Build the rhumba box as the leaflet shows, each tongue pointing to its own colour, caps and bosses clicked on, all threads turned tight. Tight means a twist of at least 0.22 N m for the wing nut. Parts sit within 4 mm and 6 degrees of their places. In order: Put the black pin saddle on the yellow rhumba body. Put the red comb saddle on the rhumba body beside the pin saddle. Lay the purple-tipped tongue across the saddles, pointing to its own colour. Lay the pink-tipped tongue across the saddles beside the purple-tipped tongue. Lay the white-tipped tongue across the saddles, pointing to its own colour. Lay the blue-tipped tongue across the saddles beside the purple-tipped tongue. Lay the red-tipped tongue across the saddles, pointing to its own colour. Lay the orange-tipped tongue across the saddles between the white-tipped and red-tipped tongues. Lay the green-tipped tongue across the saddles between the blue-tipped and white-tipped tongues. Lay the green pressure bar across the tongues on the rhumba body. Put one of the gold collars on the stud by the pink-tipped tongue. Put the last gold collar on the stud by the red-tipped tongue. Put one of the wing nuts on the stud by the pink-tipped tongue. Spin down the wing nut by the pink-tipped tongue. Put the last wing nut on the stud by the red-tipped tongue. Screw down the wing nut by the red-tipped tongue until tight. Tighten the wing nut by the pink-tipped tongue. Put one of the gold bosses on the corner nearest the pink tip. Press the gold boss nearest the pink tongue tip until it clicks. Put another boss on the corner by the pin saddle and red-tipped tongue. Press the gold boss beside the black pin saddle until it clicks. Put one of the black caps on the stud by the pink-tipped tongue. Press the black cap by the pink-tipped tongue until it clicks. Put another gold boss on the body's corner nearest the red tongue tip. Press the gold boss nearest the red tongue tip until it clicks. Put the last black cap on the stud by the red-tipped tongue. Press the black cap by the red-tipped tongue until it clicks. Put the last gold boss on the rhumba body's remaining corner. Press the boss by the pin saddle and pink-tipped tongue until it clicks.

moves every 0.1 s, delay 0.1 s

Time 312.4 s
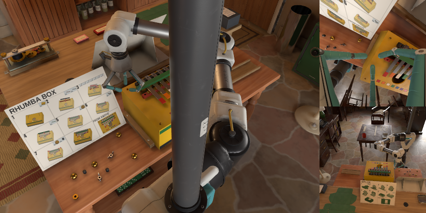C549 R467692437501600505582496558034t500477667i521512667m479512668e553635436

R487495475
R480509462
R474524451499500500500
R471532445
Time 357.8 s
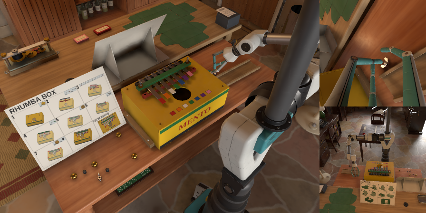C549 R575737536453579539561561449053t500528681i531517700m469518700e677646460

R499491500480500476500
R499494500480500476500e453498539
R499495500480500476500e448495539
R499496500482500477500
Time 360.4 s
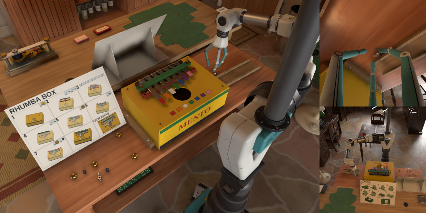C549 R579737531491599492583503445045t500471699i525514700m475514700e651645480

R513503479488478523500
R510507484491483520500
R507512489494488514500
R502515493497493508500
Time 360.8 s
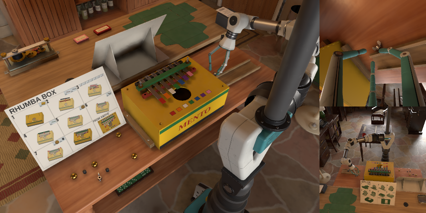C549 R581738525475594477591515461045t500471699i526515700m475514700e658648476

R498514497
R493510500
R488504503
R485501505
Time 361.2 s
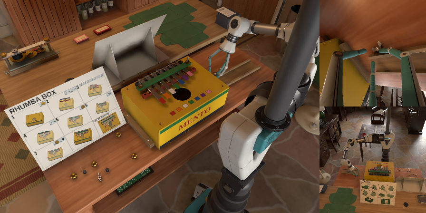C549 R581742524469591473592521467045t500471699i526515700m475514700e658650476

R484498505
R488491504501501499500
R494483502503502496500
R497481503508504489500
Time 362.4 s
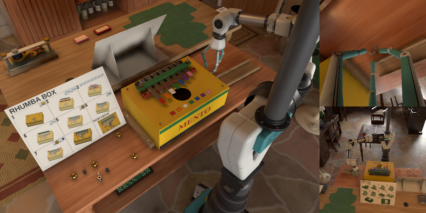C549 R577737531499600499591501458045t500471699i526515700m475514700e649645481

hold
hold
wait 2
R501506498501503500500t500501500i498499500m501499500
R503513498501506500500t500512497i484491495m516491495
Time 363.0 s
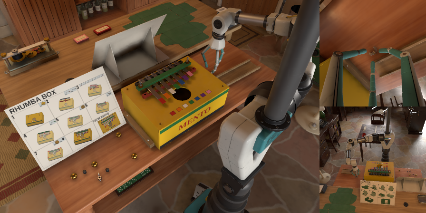C549 R577737531500600500591500458045t500471699i526515700m475514700e649644481

R504519498500507500500t500502500i498499500m502499500
R503520498500506500500t500509498i489494497m511494497
R502517499500504500500t500496501i506503502m494503502
R500513498t500497501
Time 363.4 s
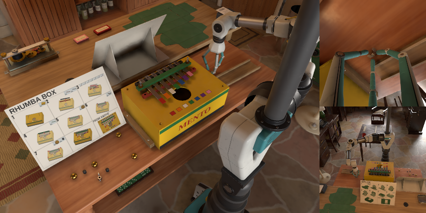C549 R578743531500600500588500452023t500480698i515509697m485509697e649646481

R500508498i507504502m493504502
hold
hold
hold
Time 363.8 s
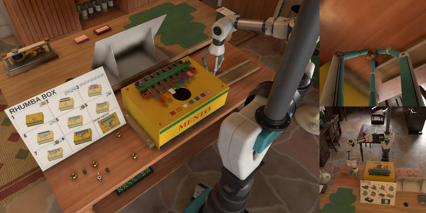C549 R578746531500600500587500451037t500475699i522512699m478512699e648647481

hold
Rt500504500i496498500m504498500
hold
Rt500504500i496498500m504498500
Rt500504500i496498500m504498500
Rt500504500i496498500m504498500
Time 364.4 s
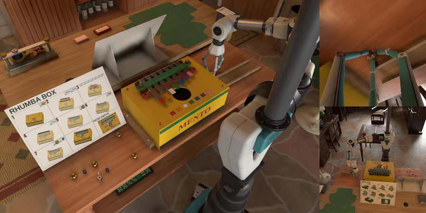C549 R578746531500600500587500451029t500479699i518510699m482510699e648647481

Rt500504500i496498500m504498500
Rt500504500i496498500m504498500
Rt500504500i496498500m504498500
Rt500504500i501500500m499500500
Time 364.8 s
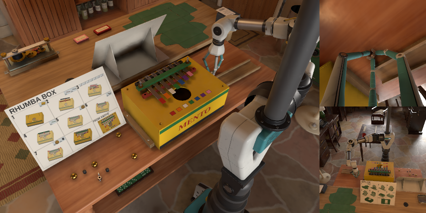C549 R578746531500600500587500451019t500484699i514508700m486508699e648647481

Rt500504501i501501500
Rt500504501
Rt500505500
Rt500507500
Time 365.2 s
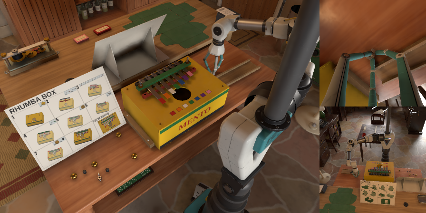C549 R578746531500600500587500451017t500489700i515508700m485508700e648647481

Rt500503500i499499500m501500500
Rt500504498i492495498m507496498
R500499499t500508495i486491494m513492495
Rt500512494i483490493m516490493
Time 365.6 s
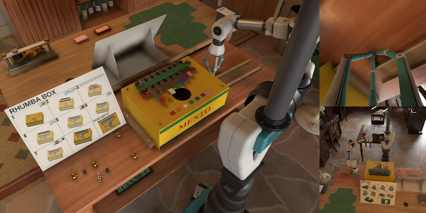C549 R578746531500600500587500451013t500494700i514509700m486508700e648647481

Rm515491494
Rt500511496i485491494m514492495
hold
hold
R500489501502502501500
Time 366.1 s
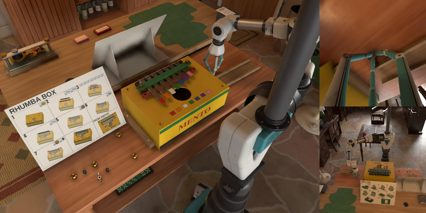C549 R578746531500600500587500451010t500495698i513508699m487507699e648647481

R500480506504504504500
R500477515509509510500
R500481524513514516500
R501487530517517521500
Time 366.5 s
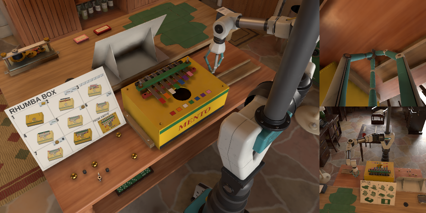C549 R577743533498600503586503449010t500495698i513508699m487507699e651646480

R501492530518517524500
R502495523520513526500
R503499514522509527500
R504503505524505527500
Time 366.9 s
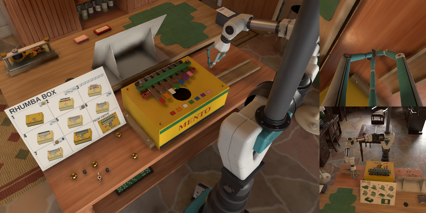C549 R576739543478595521572530438010t500495698i513508699m487507699e662647473

R505505498524502527500
R504505495522501523500
R503505495518500519500
R498505492515499516500t500509497i485490494
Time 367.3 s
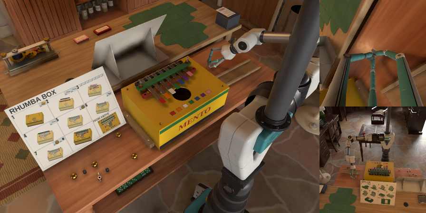C549 R576740547455578544556563446010t500495698i513508699m487507699e674647463

R497505492513499514500
R500506495514500514500
R502507496515501514500
R501507496513501512500
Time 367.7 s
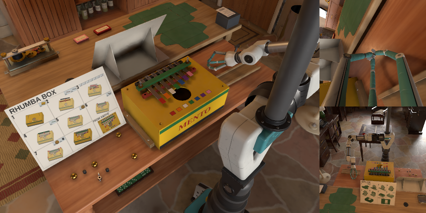C549 R576740547441558556542581459010t500494699i513507699m488507699e676647460

hold
hold
hold
R499498497
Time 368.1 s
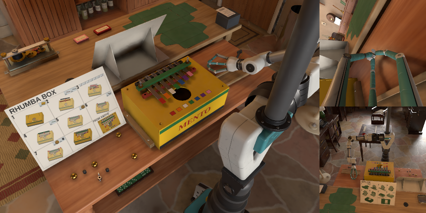C549 R576742547437546562533589468010t500494699i513507699m488507699e675648461

hold
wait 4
R497498498
hold
hold
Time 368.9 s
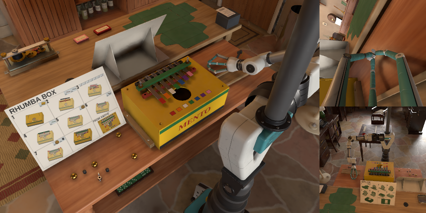C549 R576742547436545562532589468010t500494699i513507699m488507699e675648461

hold
hold
R498501497
R498505497
R498508497
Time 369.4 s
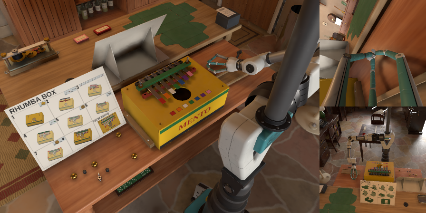C549 R576742547436545562532589468010t500494699i513507699m488507699e675649462

R498508497i484491493m513491494
hold
R498502497
hold
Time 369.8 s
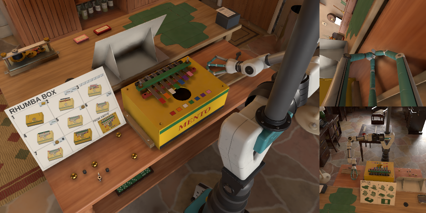C549 R575745547436545562532589468010t500494699i512508699m487506698e674649463

hold
Rt500507498i489493496m511494497
Rt500502499i496498499m504498499
Rt500499500i500501500m499500500
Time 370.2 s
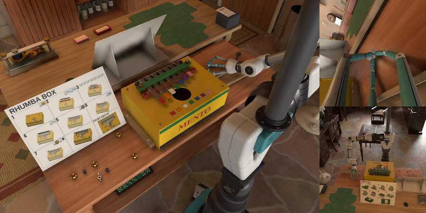C549 R575745547436545562532589468011t500494699i513507699m487506699e674650463

Ri501501500m499501500
Rt500499500i501502500m499501500
Rt500498500i502502500m498501500
Rt500493500i505504500m495503500
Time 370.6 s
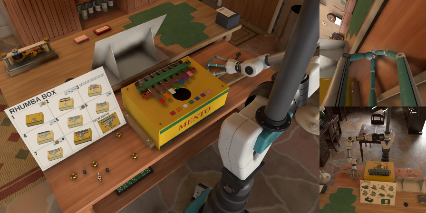C549 R575745547436545562532589468014t500491699i514507699m485507699e674650463

Rt500487500i509506500m492506500
Rt500490500i510507501m491507500
Ri509507501m492507501
Ri507507501m493507501
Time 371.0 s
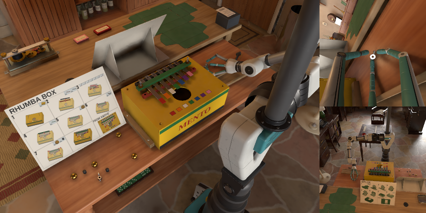C549 R575744547436545563532589469032t500479699i520510698m479510698e674649463

hold
R500500497i505506502m495507502
Ri504506502
R500500497i504507502m496507502
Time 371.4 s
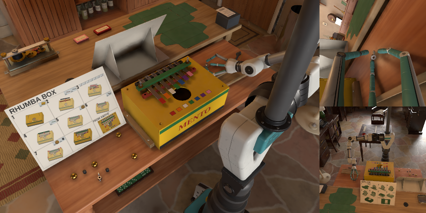C549 R575744547436545563532589469036t500479699i523512699m476512699e674649463

R499500498i503506502m497507502
R499500498i502506502m498507502
hold
Ri501506501m499506501
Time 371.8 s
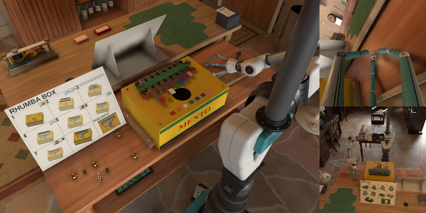C549 R575744547436545563532589469037t500479699i524513700m476513700e674649463

Rm499506501
hold
Ri500505500m500506500
R499501497
Ri500504500
Ri499504500m501505501
Rm501505501
hold
R500500497t500496500i502506500m498507500
R502497496m497507500
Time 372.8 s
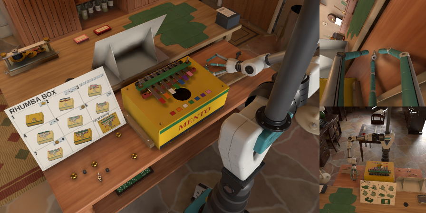C549 R575744547436545563532589469037t500479699i524514700m476513700e674649463

R504492494499501499500i503506500m497508500
R505484493495501495500m497507500
R504476494491501491500
R499473495491500490500i500498500m499500500
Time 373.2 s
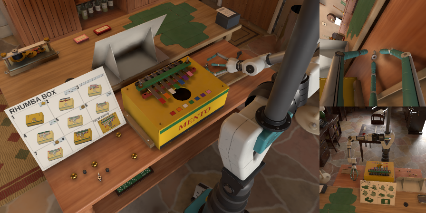C549 R576743546437546563532589468045t500475699i525518699m475518700e676648461

R496478495492499491500i498495500m502494500
R495484496493499493500i496494500m504493500
R495486499494501494500m505494500e498487503
R496490498494501493500m503497500e500493502
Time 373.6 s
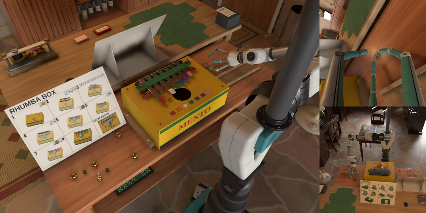C549 R578737546441558556541581459042t500475699i524515699m475516700e678644458

R498493499494502492500
R504495501493502490500
R508498500491502488500
R507501498488501486500
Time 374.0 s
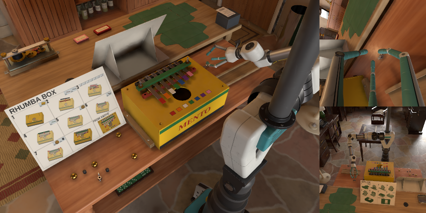C549 R575732547443561555543579457038t500475699i522513699m478513700e678642459

R504502497486500485500e494500507
R499502495485499485500e491506510
R495500494486498485500e489514512
R494498497486499485500e486519516
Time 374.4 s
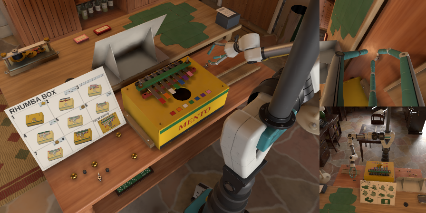C549 R577732548453573549552568448038t500475699i522513699m478513700e677641460

R494498500485499485500
R493498502484500485500e473526523
R492499502483500484500e466541526
R491502502482500483500e449606518
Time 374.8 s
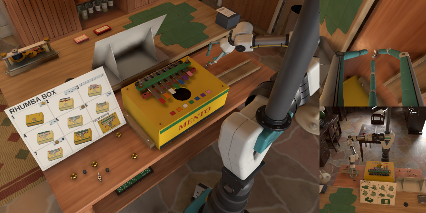C549 R576733548465586536561550439038t500475699i522513699m478513700e671647465

R491504504481500482500e434609520
R493507506478501480500
R499509506476503478500
R497508503479502480500e422532527
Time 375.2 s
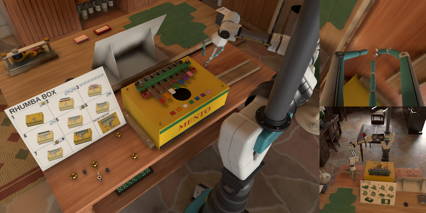C549 R572733548477594524569533436038t500475699i522513699m478513700e655670473

R493502502486501484500e442504524
R494498501492500490500
hold
R500497500
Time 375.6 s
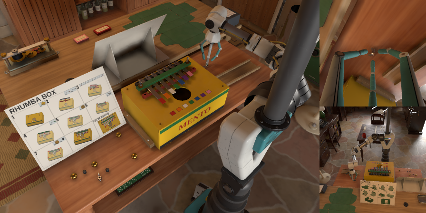C549 R573737548498600501571502430038t500475699i522513699m478513700e636678480

hold
hold
hold
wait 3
R501498499
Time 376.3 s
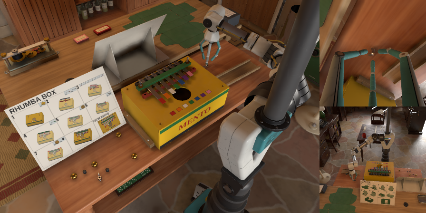C549 R572737549500600500571500430038t500475699i522513699m478513700e634677481

hold
R501498499
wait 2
R499505497500497500500e501498500
R498512496500493500500e503495500
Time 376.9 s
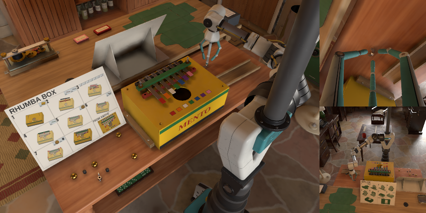C549 R573737549500600500571500430038t500475699i522513699m478513700e634677481

R498518495500492500500e504497499
R498519496501493500500
R499517496500495500500
R500513497
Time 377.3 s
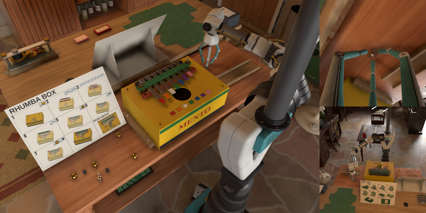C549 R572742548500600500576500435038t500475699i522513699m478513700e635676480

R500507498
R500503499
hold
hold
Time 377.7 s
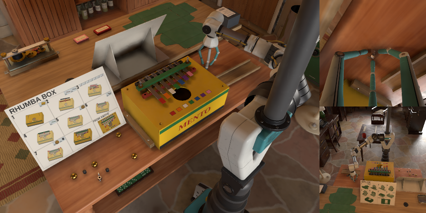C549 R572746548500600500578500437038t500475699i522513699m478513700e635677480

hold
Rt500502500i498499500m503498500
Rt500504500i496498500m505497500
Rt500504500i496498500
Rt500504500i496498500m505497500
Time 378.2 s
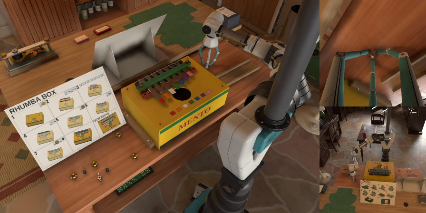C549 R572746548500600500578500437031t500478699i520511699m482511700e635677480

Rt500504500i496497500m504497500
Rt500504500i496497500m505497500
Rt500504500i496498500m505497500
Rt500504500i496498500m505498500
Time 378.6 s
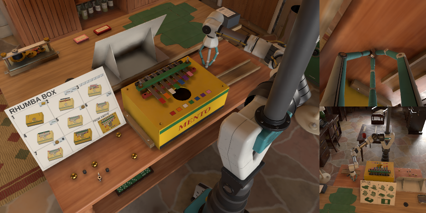C549 R572746548500600500578500437020t500483699i515508699m487507700e635677480

Rt500504501i499500500m500500499
Rt500504500i501501500m498501500
Rt500505500
Rt500506500
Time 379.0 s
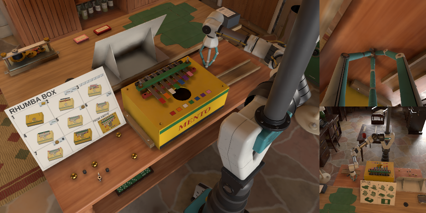C549 R572746548500600500578500437015t500488700i513508700m488507699e635677480

Rt500501500
Rt500503498i494496498m506496498
Rt500507496i489493496m512493495
Rt500511496i486491495m515491494
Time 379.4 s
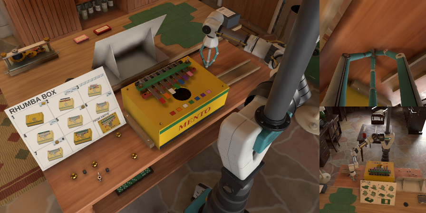C549 R572746548500600500578500437011t500491699i512508699m489507699e635677480

Ri490493496m510492496
Rt500507498i499497499m503494498
Rt500506498m503493498
Ri499496499m503492498
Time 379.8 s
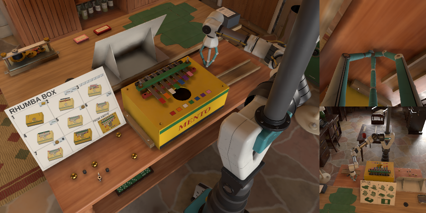C549 R572746548500600500578500437006t500491699i508507698m493507698e635677480

Rt500507497m502492498
hold
hold
R502497500501506500500
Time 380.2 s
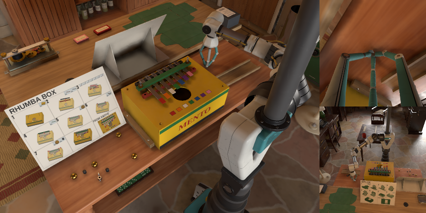C549 R572746548500600500578500437006t500491698i508506698m493506698e635677480

R504497502501513500500i500496499m501491498
R507497504501520500500
R508497505500525500500
R509497505500527500500
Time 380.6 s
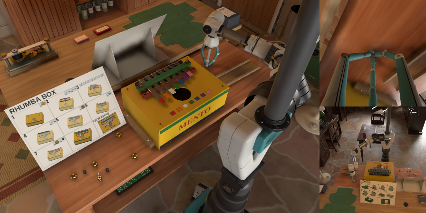C549 R573745549500600500569500427007t500491698i508506698m492505698e636677480

R509498506500528500500i500495500m502493499
R509498506500528500500
R510498506500528500500
R509498506500528500500
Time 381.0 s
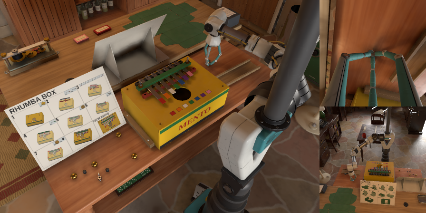C549 R576745551500600500544500410007t500491698i509506699m492505699e636678480

R509499505500527500500t500508498i500495499m502493498
R508499504500524500500
R506500503500519500500
R504500502501512500500
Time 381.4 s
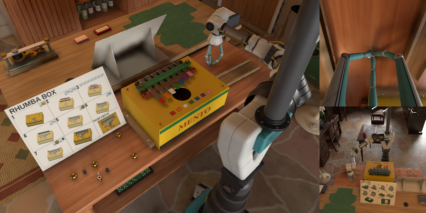C549 R579745553500600500517500401007t500490699i509506699m492505698e635678480

Ri501494498
hold
R501499499500501500500
hold
